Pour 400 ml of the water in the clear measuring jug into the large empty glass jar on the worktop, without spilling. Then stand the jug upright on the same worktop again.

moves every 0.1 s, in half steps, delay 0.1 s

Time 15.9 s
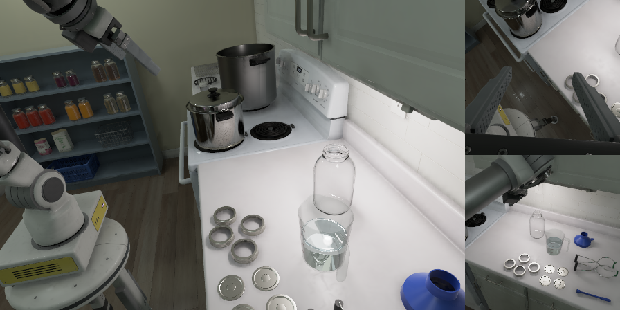C531 R449529391519568571581530450080e359515364

hold
R506506495500502500500
R514518488499504498500
R527538474497508497500
R542556460498512494500
R556572449496516493500
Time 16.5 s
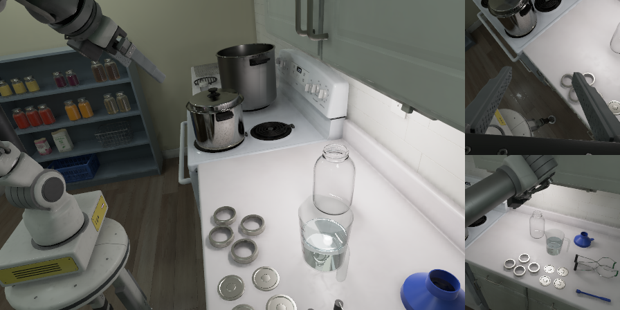C531 R452534388522569569579529447080e359516364

R565582441496518493500
R569588440495520491500e512516465
R571592438495522491500e513518463
R571592441495522488500e512518465
R572592443495524488460e516520467
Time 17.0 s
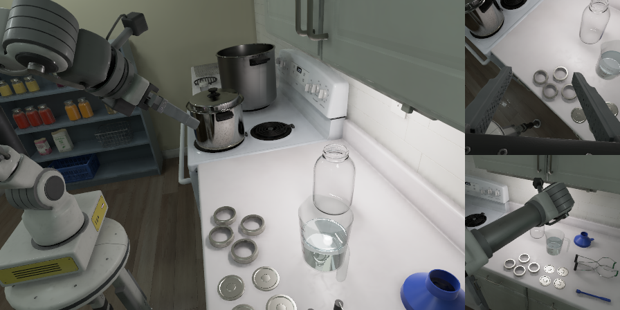C531 R468554374536568563572522434080e362519356

R573592444495524488460e518522466
R573592444495526488460e521524463
R573592447495526488470e524526463
R573592450495526488500
R574592451497526487500
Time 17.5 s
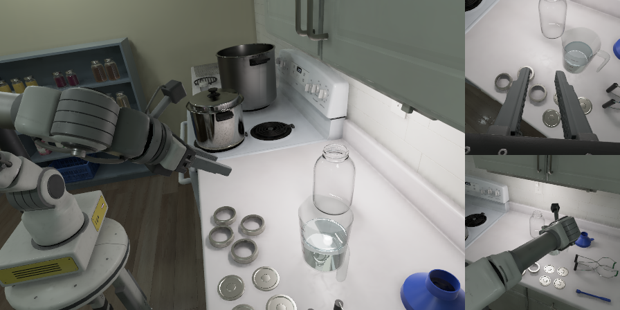C531 R485576361554566552560514421031e367525347

R577592454495528485500
R577596457497530484500
R578594462496530483500
R578596464497532481500
R580596470497534481500
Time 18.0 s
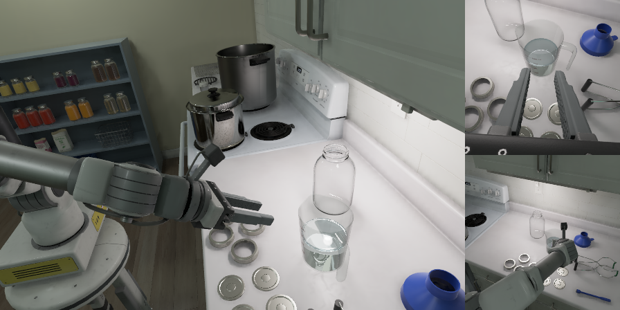C531 R503599351571560537542506409032e376533338

R575592477497534481500
R571586484497532481500
R557568490498528483500
R543550495499522487500
R526526499501514492500
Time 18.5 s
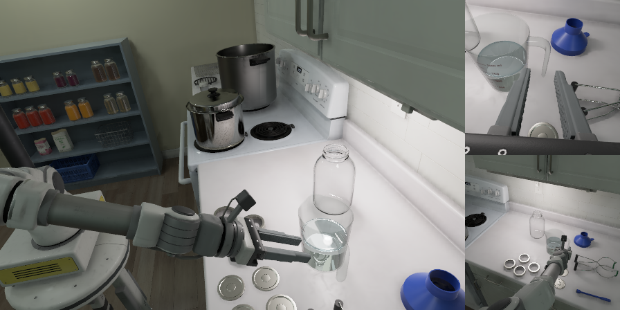C531 R519619347585549517519500402032e388549329

R511512498
R503502500
hold
hold
R508508501
R521518503
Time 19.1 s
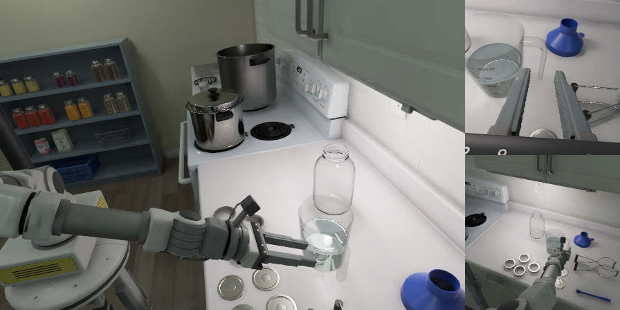C531 R522621347587547513515500401032e390553327

R539532506
R553540509500502500500
R563544512
R567544510
R562540507
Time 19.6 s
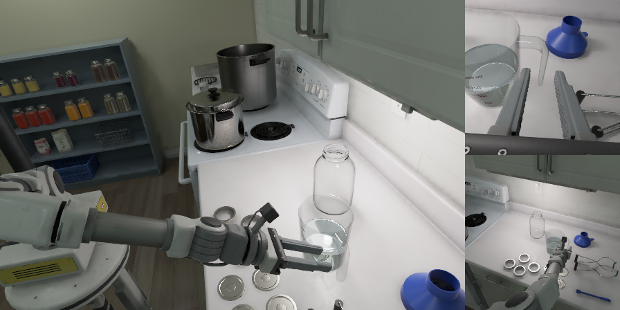C531 R531628349587547513515500401032e400560328

R555532508
R541522507
R531516505
hold
R506504500
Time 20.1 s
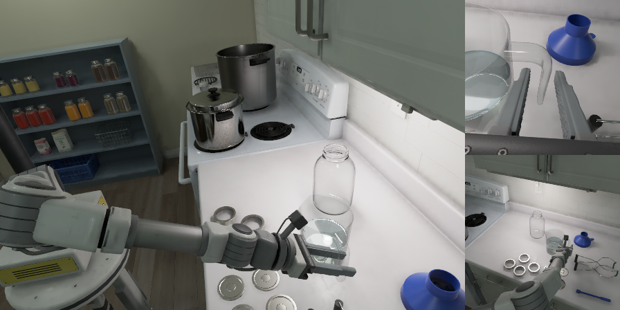C531 R543635350587547513514500401032e412568332

hold
R500498500500500500468
hold
hold
hold
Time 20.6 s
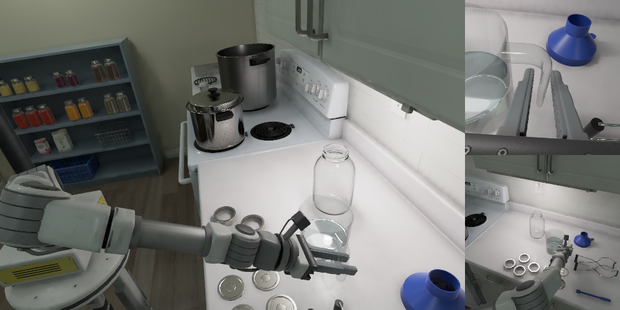C531 R544636350587547513514500401015e412568332

hold
R501502502
hold
hold
R503492503
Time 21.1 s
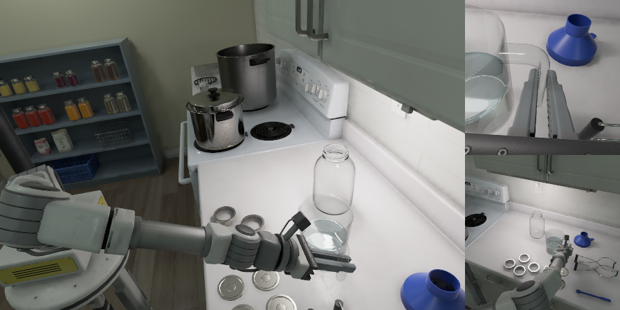C531 R544636350587547513514501401010e412568332

R507482505
R512466508496500498500
R519450510496502498500
R526432515497500500500
R534420524497500500500
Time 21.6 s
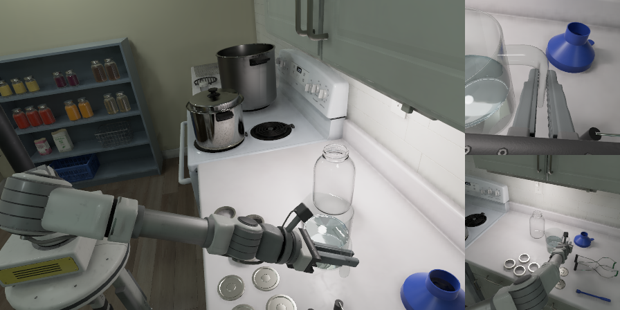C531 R546631351588547511514497401010e414564336

R542410527493500498500
R549406532489500496500
R553402534483500496500
R553404534480500496500
R549408529478500496500
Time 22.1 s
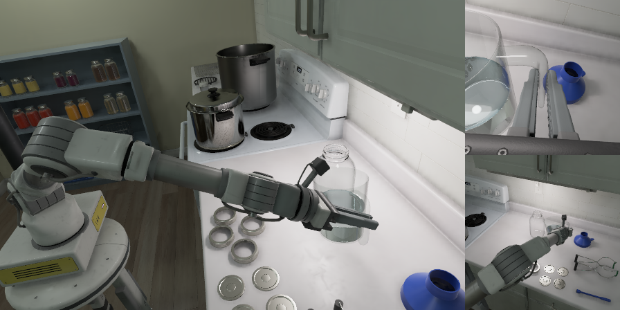C531 R556611358588547507515486402010e421550355

R542418524478500496500e526480588
R531432518479502497500e521488570
R522446513482502497500e514492549
R514460509487500498500e508494533
R508474506493500498500
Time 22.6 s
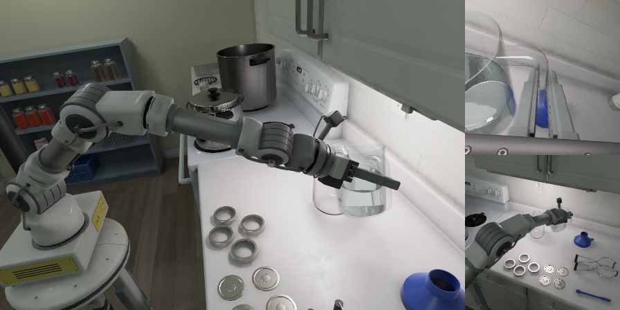C531 R566594364589545497514466407010e427545375

R503486503499500498500
hold
hold
hold
R498496501506500500500
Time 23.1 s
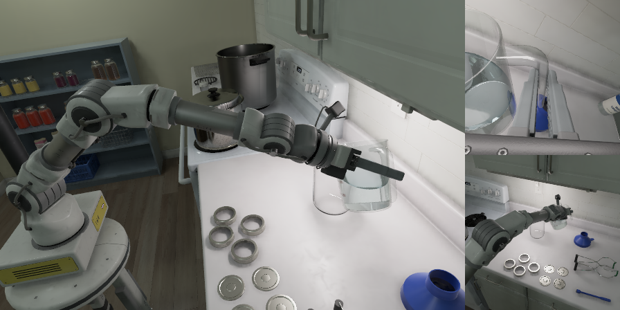C531 R567591364590543495514461409010e427545379

hold
hold
R498494504500500500500
R496490511496500498500
R496486522492500497500
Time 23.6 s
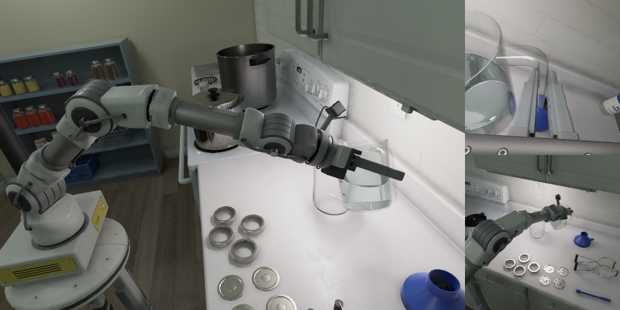C531 R567591364590544495514461409010e427545379

R494482529490502495500
R495480534489502496500
R495480536486502496500
R495480536486502496500
R495480536486502496500
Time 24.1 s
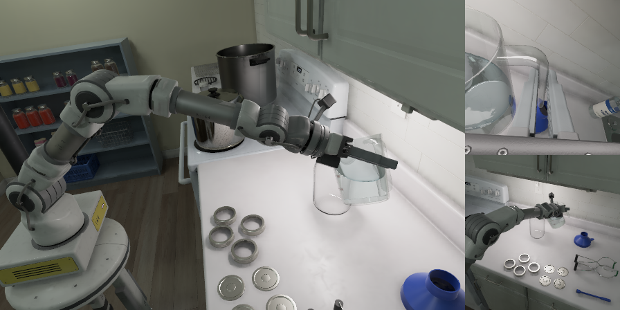C531 R567588371591540490512451414010e426541388

R495480531486502496500
R495478525486502496500
R496476520486502496500
R497476518485500497500
R497478518485500497500
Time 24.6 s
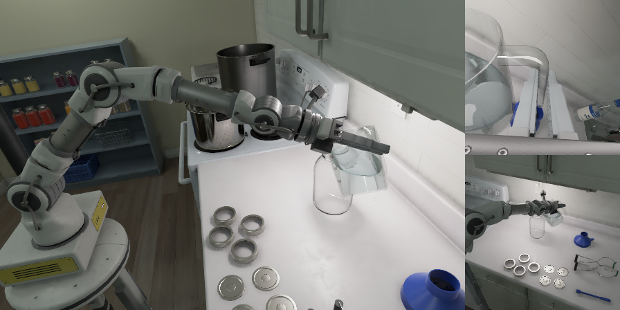C531 R566583377592535483508439421010e425540402

R497478515485500497500
R496480517485500497500
R496478514485500497500
R496482511487500498500
R498484504490500498500
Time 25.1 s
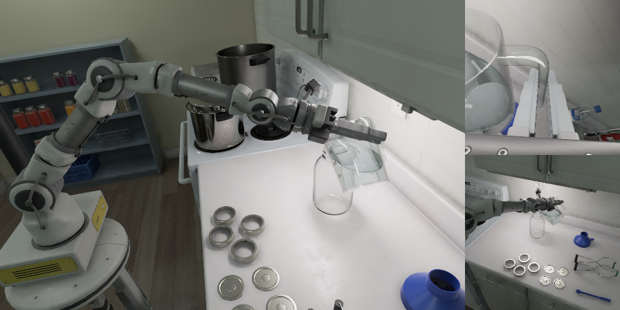C531 R565579381593530478507428431010e424540411

R499488498493500498500
R499488498493500498500
R498490501496500498500
R498490501496500498500
R497492503
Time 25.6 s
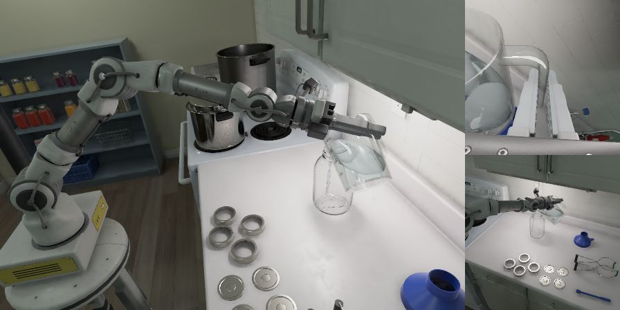C531 R565576381593527476506422437010e424541415

R498492504497500500500
R498492504497500500500
R498492504497500500500
R498494504499500498500
R497494503499500498500
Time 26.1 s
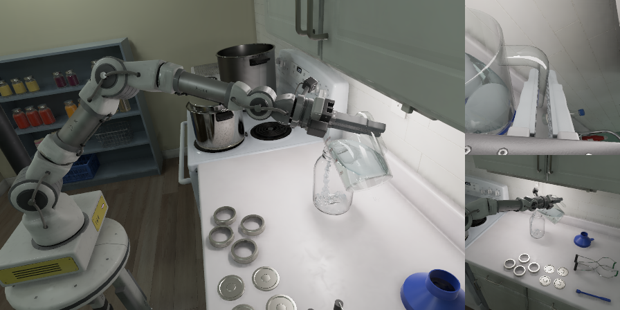C531 R565575382593526475506420440010e424541416

R498494504497500500500
R498492504497500500500
R497492505497500500500
R497494503499500498500
R497494503497500497500
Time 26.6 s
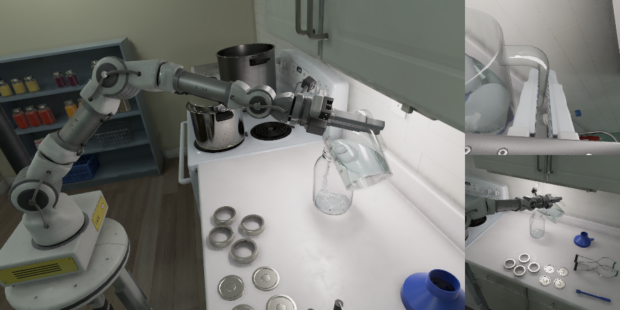C531 R565574383593525474506418442010e424541418

R498494504496500498500
R498494504
R498494504497500500500
R498492501
R498494504497500500500
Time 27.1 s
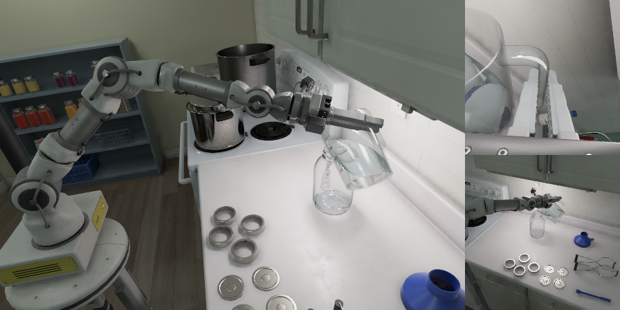C531 R565573384594523474505416445010e424542420

R498492504
R497492505497500500500
R498492504497500497500
R498492504496500498500
R498494504
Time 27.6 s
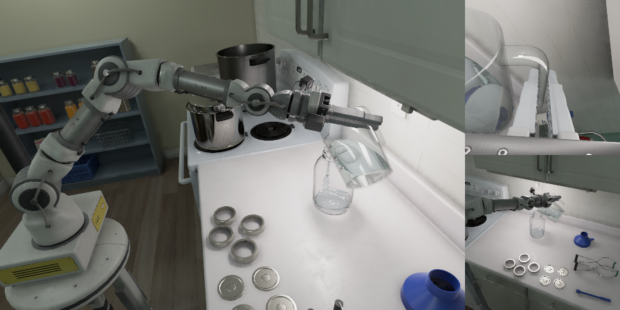C531 R565572385594522473505415448010e423542422

R498492504497500500500
R498492504497500500500
R500494506496500498500
R498494504
R498494504497500500500
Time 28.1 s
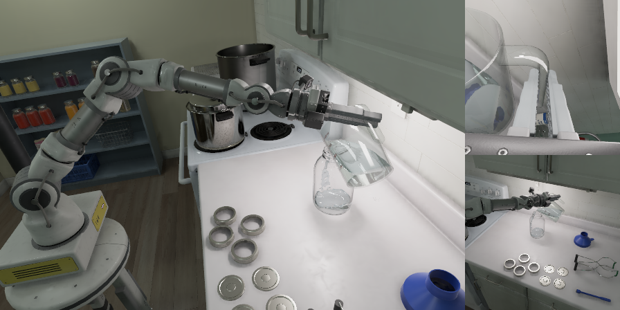C531 R565571386594521472504413450010e423543424

R498492504497500500500
R497492505496500498500
R497494505496500498500
R498494504
R498492504497500500500
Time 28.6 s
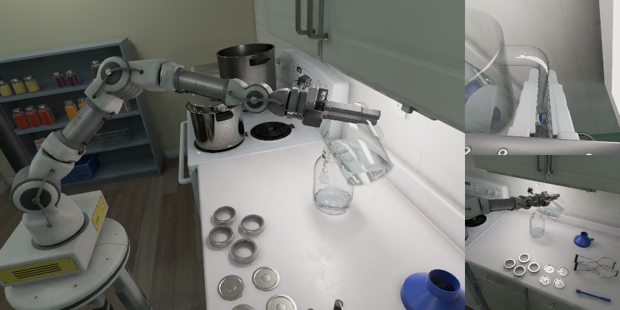C531 R564570387594519472504412453010e423543426

R500492506496500498500
R498494504494500500500
R500494506496500498500
R498494504496500498500
R498494507496500498500
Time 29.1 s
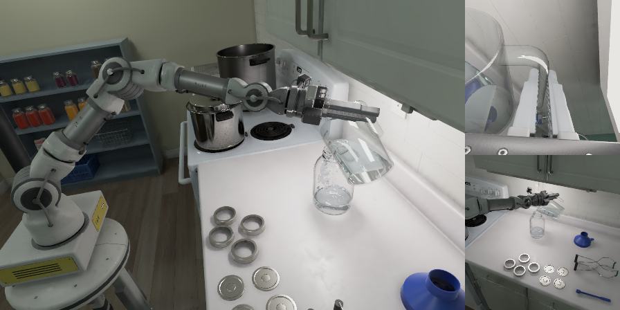C531 R564569388594517471503410457010e423544428

R498494504
R498492507497500500500
R500492506494500500500
R498494507
R498494504496500498500
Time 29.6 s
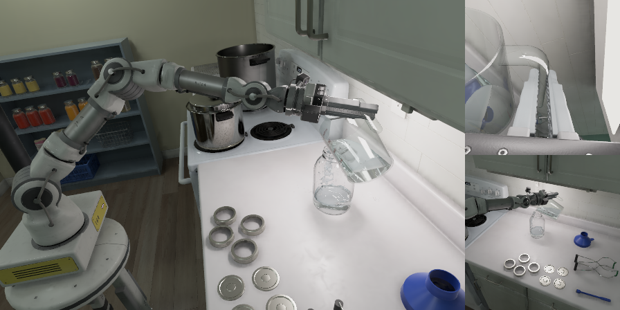C531 R564568389594516470503408460009e422545430

R497494503
R499498498500500500500
R502504493507500502500
R503514485515500503500
R501522480521500503500
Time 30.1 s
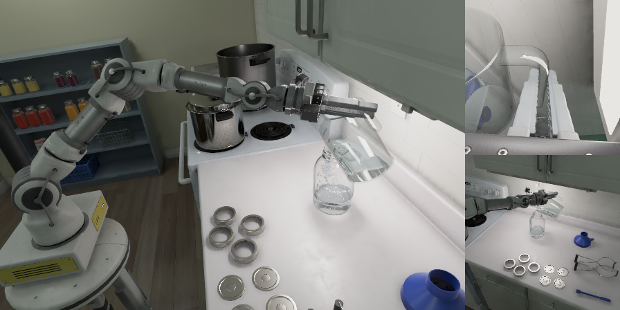C531 R564568389594516470503408460009e422545430

R502530477527500503500
R502530477528500505500
R503526479525500505500
R501518483518500503500
R501510492511500501500
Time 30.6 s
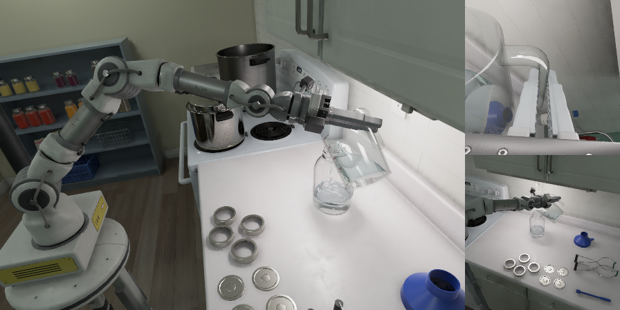C531 R565574384593524474505418443009e424542420

hold
hold
hold
hold
hold
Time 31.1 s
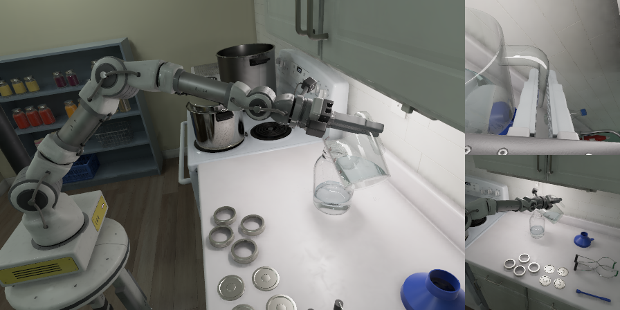C531 R565576383593526475506421439009e424541417

hold
hold
hold
hold
hold
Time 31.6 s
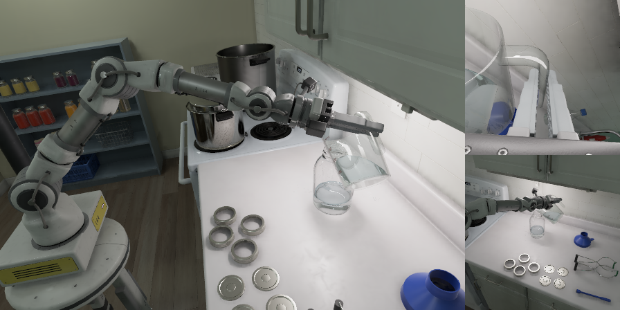C531 R565576383593526475506421439009e424541417

hold
hold
hold
hold
hold
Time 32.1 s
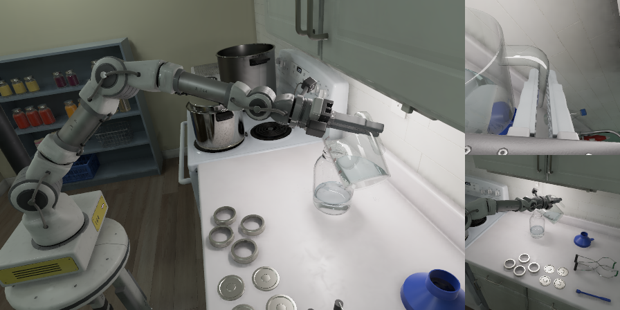C531 R565576383593526475506421439009e424541417

hold
hold
hold
hold
hold
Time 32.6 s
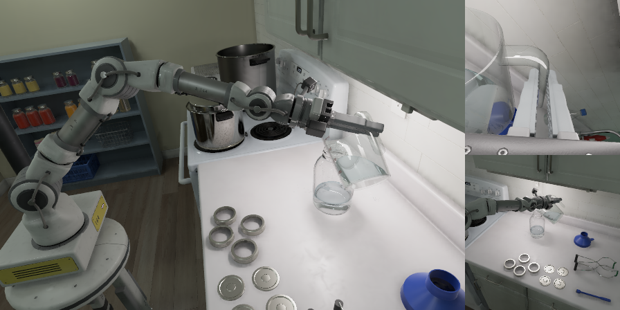C531 R565576383593526475506421439009e424541417

hold
hold
R492500491502500499500
R484502482504502499500
R470508465511502501500
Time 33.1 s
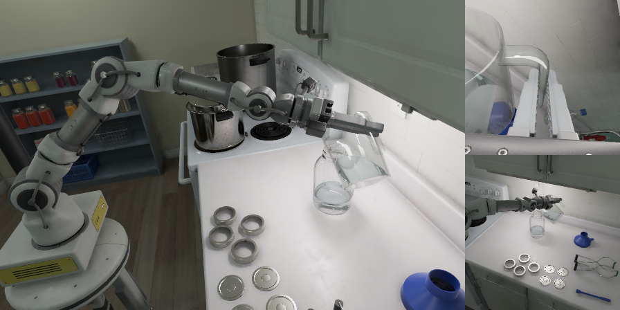C531 R565576383593526475506421439009e424541417

R459514456518500503500
R450526443527500503500
R446536441534500505500
R450548445538500507500
R455554449539498506500
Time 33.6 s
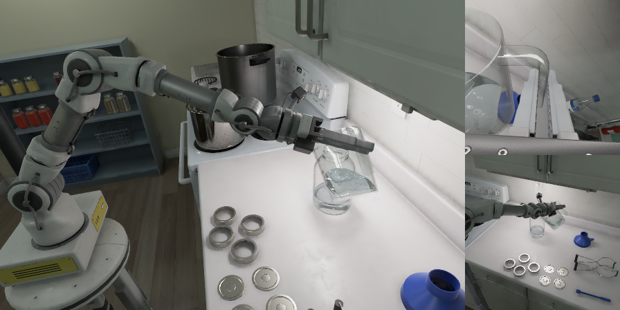C531 R555581372593531479506432427009e418532401

R465562456539498506500
R473568463539500506500e488512394
R477576470541500507500e494526399
R481582472542500506500
R485586473541500504500
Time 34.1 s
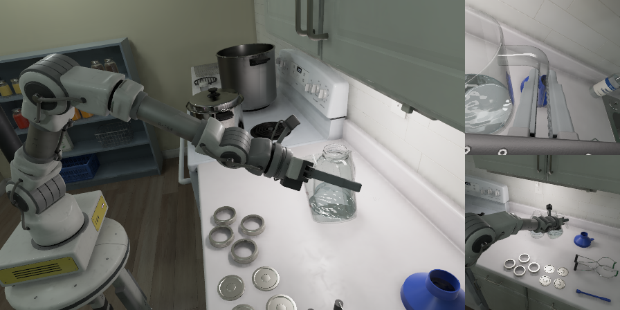C531 R547596362591541491509459409009e413532375

R487592476541500504500
R490600479539500506500
R490602479538500507500
R493596482531498505500
R494582487524498503500
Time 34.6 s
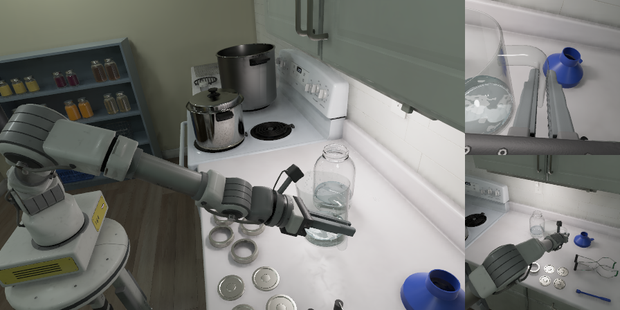C531 R544619356589546504510490401009e414547349

R494564490517500501500
R495546494513500502500
R495530497508500501500
R496520495506500500500
R496512498
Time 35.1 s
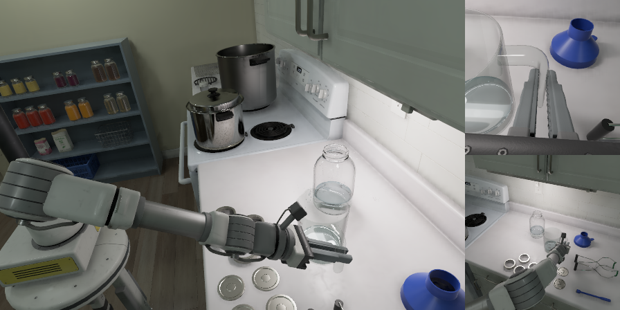C531 R543634354588546511511503401009e414561338

hold
R498502501503500500500
hold
hold
R500500500499500498522
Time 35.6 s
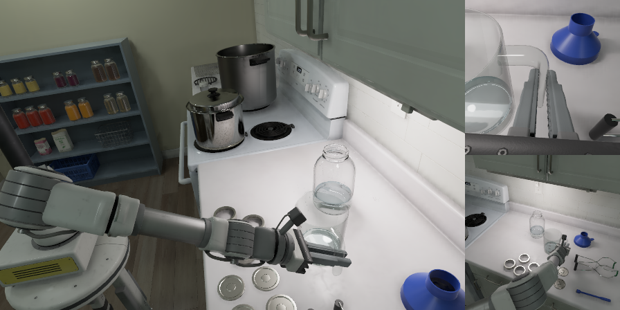C531 R543635354588546511510505401009e414563336

hold
R500500500500500500500
hold
R494496500
R485492497
